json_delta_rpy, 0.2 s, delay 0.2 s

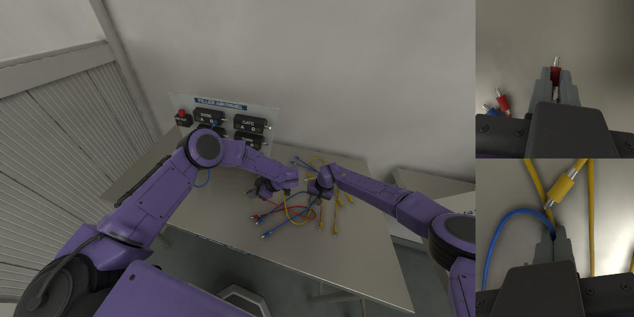R 604 -174 12, 3 0 -100, -4 -100 0, 5. L 506 102 69, -2 58 -81, 100 4 0, 13. Base. Head 20 46. Camera 124 27 691, 66 24 -72, 34 -94 0

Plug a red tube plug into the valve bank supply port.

{"right": {"grip": 0.00}, "left": {"position": {"x": -16.4, "y": 34.2, "z": 19.4}, "rotation": {"roll": 2.4, "pitch": 0.6, "yaw": -2.9}, "grip": 0.00}}
